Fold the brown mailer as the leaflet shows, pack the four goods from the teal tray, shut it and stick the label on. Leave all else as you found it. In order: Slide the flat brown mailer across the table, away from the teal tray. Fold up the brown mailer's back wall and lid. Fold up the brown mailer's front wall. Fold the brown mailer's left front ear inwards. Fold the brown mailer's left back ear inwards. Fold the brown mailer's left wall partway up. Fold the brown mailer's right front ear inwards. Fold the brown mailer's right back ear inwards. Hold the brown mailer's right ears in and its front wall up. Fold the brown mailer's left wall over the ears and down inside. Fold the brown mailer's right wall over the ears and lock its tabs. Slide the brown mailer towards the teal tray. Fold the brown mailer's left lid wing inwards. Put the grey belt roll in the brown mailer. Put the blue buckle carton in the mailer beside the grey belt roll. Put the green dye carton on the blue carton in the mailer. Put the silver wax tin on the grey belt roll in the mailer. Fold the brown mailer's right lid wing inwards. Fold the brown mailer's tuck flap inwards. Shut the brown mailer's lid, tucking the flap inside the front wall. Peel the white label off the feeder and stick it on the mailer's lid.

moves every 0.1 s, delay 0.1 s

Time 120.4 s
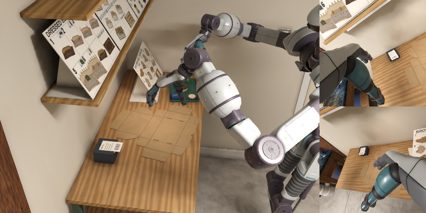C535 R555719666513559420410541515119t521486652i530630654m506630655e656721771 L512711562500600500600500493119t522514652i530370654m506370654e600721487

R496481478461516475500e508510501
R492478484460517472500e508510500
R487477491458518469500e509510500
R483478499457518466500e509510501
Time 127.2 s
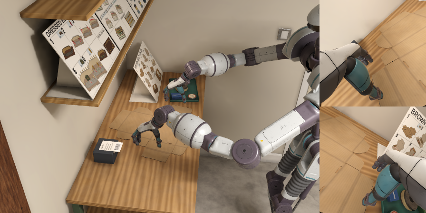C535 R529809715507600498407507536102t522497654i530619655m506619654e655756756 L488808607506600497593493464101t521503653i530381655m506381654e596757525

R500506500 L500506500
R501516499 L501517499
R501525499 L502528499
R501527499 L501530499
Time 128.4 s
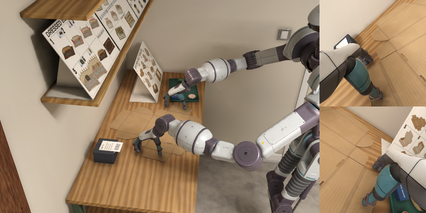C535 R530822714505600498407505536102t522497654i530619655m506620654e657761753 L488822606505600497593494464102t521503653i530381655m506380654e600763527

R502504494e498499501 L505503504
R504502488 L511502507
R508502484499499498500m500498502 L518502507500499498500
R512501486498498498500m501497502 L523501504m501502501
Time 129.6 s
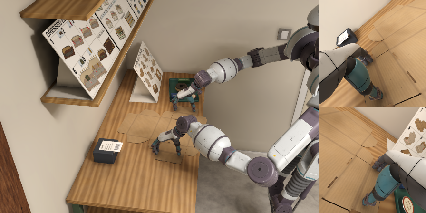C535 R544821705506600499404506527101t522497654i530619654m506619655e666758759 L516822603505600498596495473102t521503653i530381654m506381655e613770511

R512503485499495499500 L529502481500495498500e517501476
R510502483499495498500 L528502479500495498500m500502500
R509502481499495498500 L526502477500495498500
R508502479499495499500 L524502476500496498500
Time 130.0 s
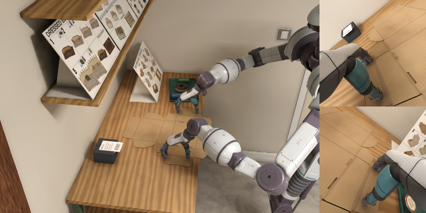C535 R549821699506600499402506521101t522497654i530619654m506617655e668758759 L527822596505600499598495479101t521503653i530381654m506382655e621772501

R506503476500496499500m501500500 L518502474499497498500
R504502471e490508491 L512502470499497499500m500500499
R502502467499498498500m500501500 L508502467
R500502466 L506502465500498499500m500499500
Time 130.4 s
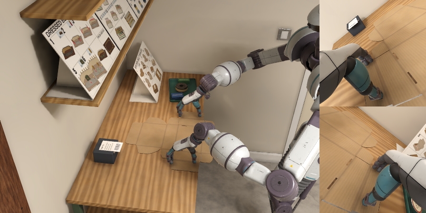C535 R551821689506600499402506517101t522497654i530619654m506617654e666761757 L534822585505600498599494484101t521503653i530381654m506382654e628771492

R500502465499498499500m500502500 L505502465
R501502465500498499500 L505501466
R500502466 L504501466500499499500m500499500e513486477
R499502466500499499500 L502502466e512485478
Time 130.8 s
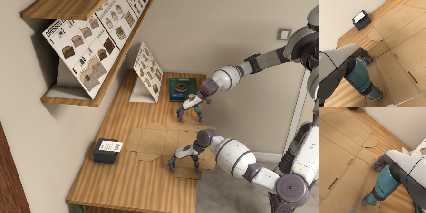C535 R551822676506600499401506515102t522497654i530619654m506619654e661766751 L536822571506600499599494485101t521503653i530381654m506381654e635767482

R498502465m500501501 L499502465500499499500
R497502464 L498502466m499500500
R497502465 L497501465
R497502465i501500500m501500500e482511478 L496501465m499500501
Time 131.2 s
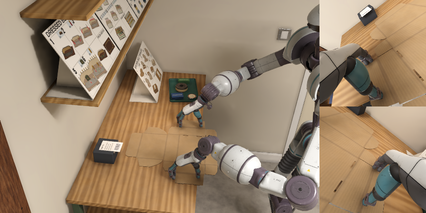C535 R550821662506600499401506515102t522497654i529619654m505620655e655772743 L536822557506600499599494486102t521503653i530381654m506381654e640762473

R496502464m501499500e482510478 L496502466
R496502464i501501500e482510476 L496502466
R496502464 L496502465
R497502465 L496502465
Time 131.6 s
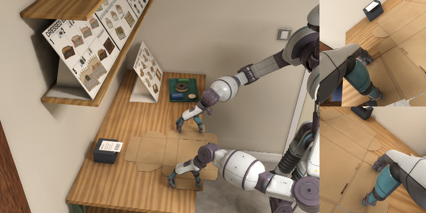C535 R548821649506600499401506515102t522497654i530618655m506620655e648776734 L534822544506600499599494486102t521503653i530381654m506380655e644756467

R497502465i501502500 L497502465
R497502465m501498500 L497502465
R497502464 L497502465
R498502464e485506474 L498502465
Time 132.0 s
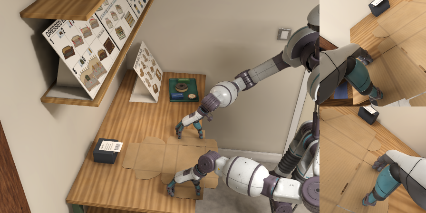C535 R547821635506600499401506514102t522497654i531619655m506620654e642781723 L533822530506600499599494486102t521503653i530381654m506380655e648751461

R500502465i500501500e486505475 L500502466m499500500
R502502467e489506477 L502502468
R503502478m500498501 L502502480
Ri499501500 L501502491
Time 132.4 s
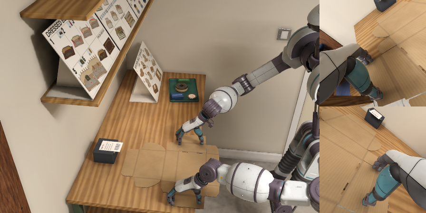C535 R547821622506600499401506515102t522497654i531620655m506620654e637783713 L533822517506600499599494486102t521503653i530381654m506380654e652745457

hold
Lm500501500
hold
R500500501m501498500 L499499501t500496500i500504500m500504500
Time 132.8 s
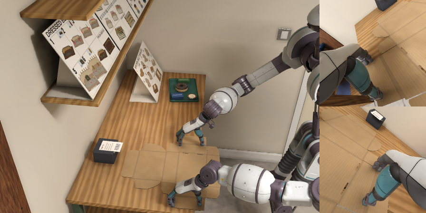C535 R547821621506600499401506514102t522497654i530619655m506619655e636784711 L533822516506600499599494486102t521503653i530381654m505380654e653744456

R501495504499500500500 L497492501t500492500i500508500m500507500
R503493513499500502500i500500499 L492486503500500498500t500490500i500510500m500510500
R505494524498500504500m500499500 L485482504500500498500t500489500i500511500m500510500
R508499530497500505500m499501500 L481484505499500497500t500489500i500511500m500511500e480500509
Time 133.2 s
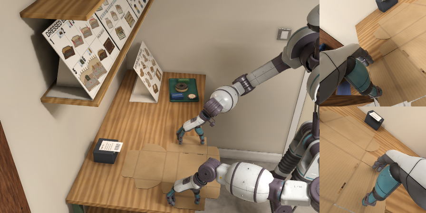C535 R548819624504600499401504514101t522497654i530620655m507618655e637784714 L531818516507600499599493486084t522494653i530390654m506389654e652744456

R509502530497500505500 L479483505499500497500t500490500i500505500m500511500
R508505523498500504500 L478479503499500497500t500497500i500505500m500505500
R507508513 L479476501500500496500t500497500i500504500m500504500
R507510504 L479472498499499495500t500499500i500502500m500501500
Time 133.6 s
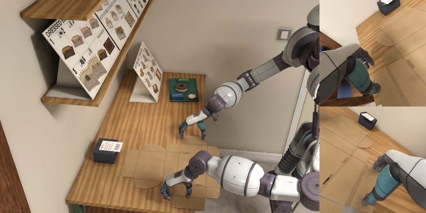C535 R551821635497600495401498514102t522497654i530620654m506619655e648783726 L521809518512599498598488486065t522485653i530400654m506400654e642744461

R506509500500500501500e506500504 L478470499499499495500t500487499i500508499m500505499
R505508499500500502500 L473469502499500496500t500499500i500501500m500501500
R504505500500500504500 L467467505499500496500t500494500i500505500m500503500
R504505499501500506500 L463467509499500496500t500505501i500497501m500499501
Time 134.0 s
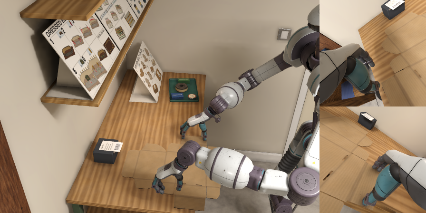C535 R553822635495600495401496514102t522497654i530620654m505620655e650782727 L513798518517598497598482487055t522479653i530404654m506403654e634742465

R504504499501500508500 L461467510499500496500t500503500m500499500
R505503499502499511500t499499499 L461467511499500497500
R506503500502499513500m501499500 L462468511499500497500
R505503500502500514500 L465471517499500497500
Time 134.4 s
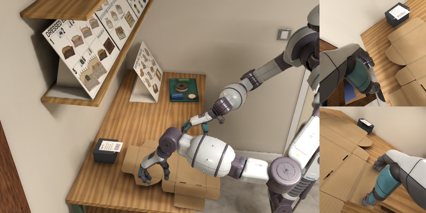C535 R554821635484599497402484513101t522498653i530620654m505620654e653784728 L498784522523597497596477487059t521482653i530402655m506402654e617740476

R504503500501500513500t499498500 L468477526499500498500e464485532
R504503500501500511500t499498500 L471484536499500499500
R503504500501500509500m500499500 L474489543499500499500
R502504500501500507500 L475492548499500499500
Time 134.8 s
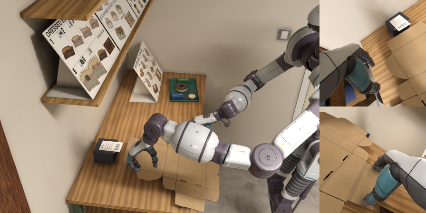C535 R555820634469595499406470514101t521498653i530620654m506620654e659786729 L486776533527596497595473487060t521482653i530402655m506402654e603734490

R502504500501499507500 L476493549499500499500
R502504500501499507500e507501503 L477494549499500499500
R502504500501500507500m500499500 L477493549499500499500
R502504500501500507500t500497499 L477494549499500499500
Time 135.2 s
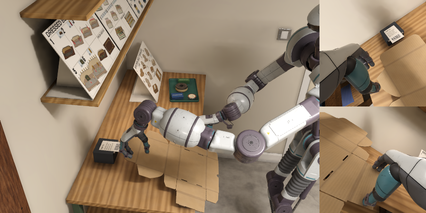C535 R555819634462592500408462513102t521497653i530620654m506619654e662787730 L477773553529596496595471487060t521482653i530402655m506402654e591731507

R501504500501500507500 L479497549500500498500
R501504500501500505500 L483504549499500497500
R500504501501500503500m499499501 L489513549499500496500e484488550
R499504501500500502500t501498500 L493520548499501495500
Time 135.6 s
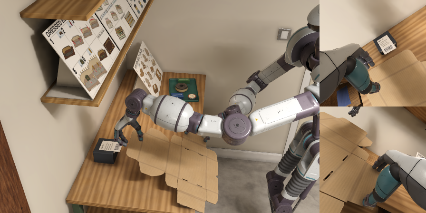C535 R556819634456590501411456512102t521496653i530620654m506619654e664788730 L469773573534594495593466488060t521482653i530402655m506402654e582726528

L495523544499500495500
L498524536499500496500
L501522521499500498500
L507517507
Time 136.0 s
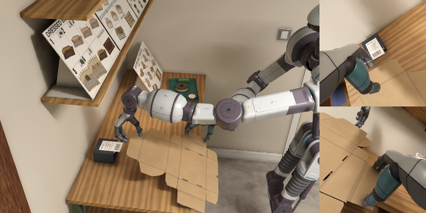C535 R556819634455589501411455512102t521496653i530620654m506618655e664788730 L468781589540591494591459488060t521482653i530402655m506402654e577722549

Rt500499501m500501500 L514513499
L515508496
R499505500 L509504498
Rt501499500
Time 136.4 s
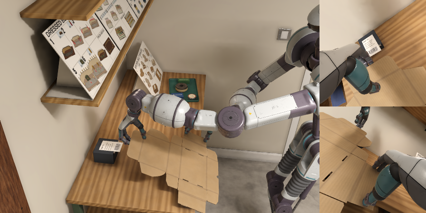C535 R556818634455589501411455512102t521496654i530620654m505619655e664788730 L473786589540592494591460488060t521482653i530401655m506402654e579728544

Rt501501500i500497501m500499500
Rt501506501i500494502m500498500
Rt501512502i500491502m500496500
hold
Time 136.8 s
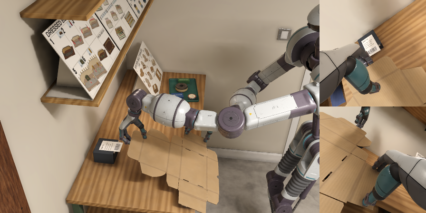C535 R556819634455589501411455512100t521497654i530615655m506618655e664788730 L474786590540592494591460488060t521482653i530401655m506402654e580729544

Rt501513501i500495500m500496500 L499501499
Rt501511501 L499502499
Rt501509501i500500499m500498500
Rt501506500i500503500m501500500
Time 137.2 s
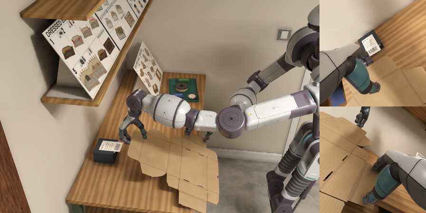C535 R557819634455590501411456512091t521501654i530609656m506616655e665788730 L474786589540592494591460488060t521482653i530401655m506402654e580729543

Rt501503500i500505500m500501500
Rt501501500i500505500m500502500
R496505501500500500500t501500500i500504499 L500499500
R494507502500500494500t500499500i500504499m500503500 L507488499500500501500
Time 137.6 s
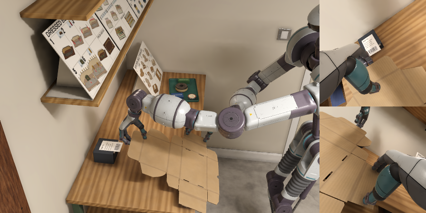C535 R556819634456590501411456512094t521500654i530614656m506616654e664788730 L474786589540592494591460488060t521482653i530401655m506402654e580729543

R491508502499500487500 L515477498500500503500
R490510502498501482500t500498500e478493497 L520474496501500505500e510508459
R491511502497500481500i500501500e477492497 L522480496501500505500e511508461
R492512502498500481500e478493496 L522487497501500504500i500501499
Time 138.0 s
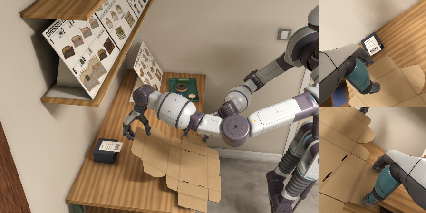C535 R555820634473596499404474514097t521499654i530617655m506617654e659786729 L480777588534594494593465488060t521482653i530401655m506401654e582731533

R493512502498500482500i500501500e480494494 L523490498502500504500
R495511502498500486500 L528488497502500506500
R497510502499500491500t501498500 L534484495503500507500
R499508501499501495500 L540479495503500507500
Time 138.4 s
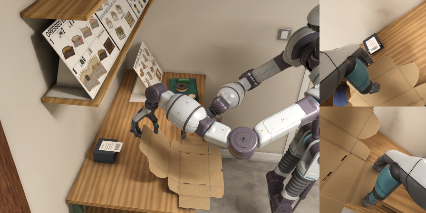C535 R553822635495600495401495513099t521498654i530618655m507616654e650783728 L490772587526596496596474487060t521482653i530401654m506401654e588736518

L542477494504500508500i501502500
R501507501500500500500t501500500i500499500 L544478494504500508500
Rt501503500i500498500m499501501 L545482494504499508500e527506461
Rt500505500i500497500 L547487494503499507500e528505462
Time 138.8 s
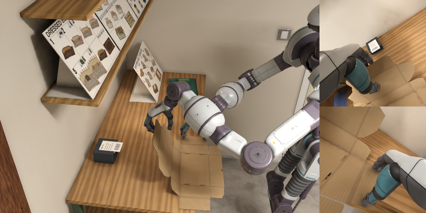C535 R553822635497600495401498513099t521498654i530618655m507617654e649782727 L507764584513599501598487486060t521482653i530401654m506401654e598741501

Rt500504500 L548491493503500507500i500502501
Rt500503500i500500501 L549495493504500507500i499502501
Rt500502500i500501500 L548495493505500508500
Rt500501500i500502500m499501500 L548499493506501507500
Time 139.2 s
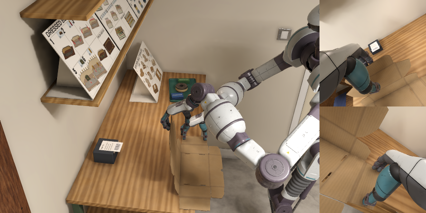C535 R553822635497600495401498513099t521498653i530616655m506617654e649782727 L527760582501600506599500487060t521482653i530402655m506401654e611743486

Rt500501500 L547504492507501505500
L547508491509501504500e545501463
Rt500500501 L547511491511501503500i500502499e549497462
Rm499502501 L547512491511501503500e553494462
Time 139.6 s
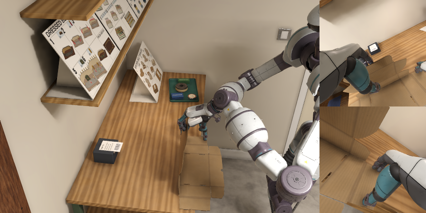C535 R553822635497600495401498513100t521497653i530618655m506617653e649782727 L546761579492598517598511486060t521482653i530402655m506401654e628746471

Ri500501500 L546514491511501503500
L544517491512502503500
Rt500503500i500498500m500501501 L542523492512502502500
Rt500507500i500495500m500500501 L540527492512502502500
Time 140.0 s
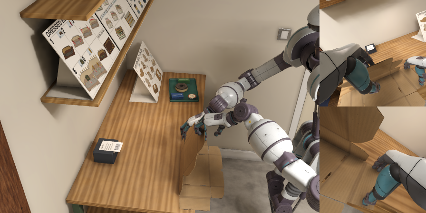C535 R553822635497600495401498513099t521498654i530619655m506617654e649782727 L565767576487594532597518487059t521482653i530403654m506401654e650742456

Rt500511501i500493501m500498501 L538530492512503502500i500499500e550466472
Rt500508501i500497501m499499501 L536530492512503502500e543462476
Rt500504500i500501500m499500500 L533529493511502501500e535467482
Rt500501500i500504499 L529531494510502500500m500501500
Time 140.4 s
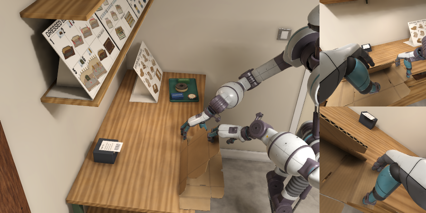C535 R553822635497600495401498513095t521500654i530613656m506618654e649782727 L581777573485587547596524487060t521482653i530403654m506401654e670730445

L524531494509502500500
Rt500500501 L522533495508502499500
Rt500499500i500502500m499501501 L520532495508502499500m500501500
L520532496508502499500
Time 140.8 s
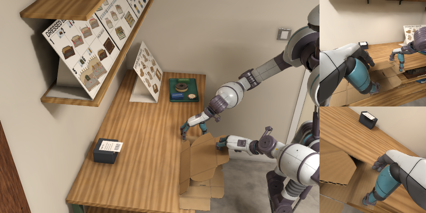C535 R553822635497600495401498513097t521499654i530616655m506617654e649782727 L591789572487580558596525487060t521482653i530402654m506401654e680724442

L520531496508502499500m500502500
Rm500502501 L515522497
L506510498502501499500m500503500
L500502500
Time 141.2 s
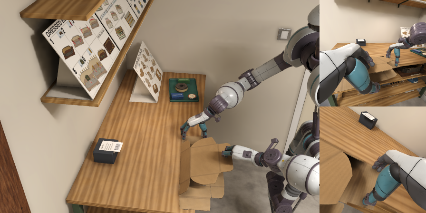C535 R553822635497600495401498513098t521498654i530618655m506617654e649782727 L598799570488575565596526487060t521482653i530402654m506401655e689728442

Ri500501500m499502500
Rt500499500
hold
hold
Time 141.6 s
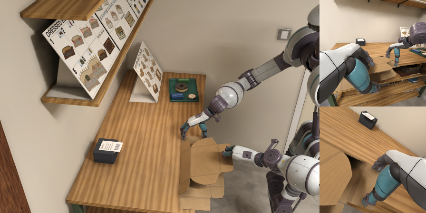C535 R553822635497600495401498513099t521498654i530619655m506617654e649782727 L598799570489575565596526487059t521482653i530402654m506402655e689728442

L499500501
hold
hold
hold
L489489503497499500500t500503500i500497500m500497500e488497500
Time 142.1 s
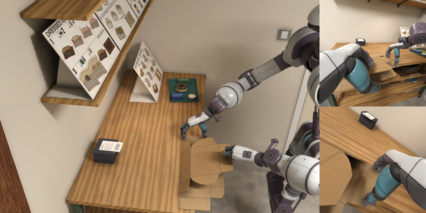C535 R553822635497600495401498513099t521498654i530619655m506617654e649782727 L598799571489575565596526487059t521482653i530402654m506403655e689728442

L478476505493498500500t500506500i500493500m500493500e480496500
L470467506490498499500t500509500i500490500m500488499e477501502
L467464507489497499500t500511500i500489500m500485499e479513505
L466462508489497499500t500511500i500490500m500483499e478529512
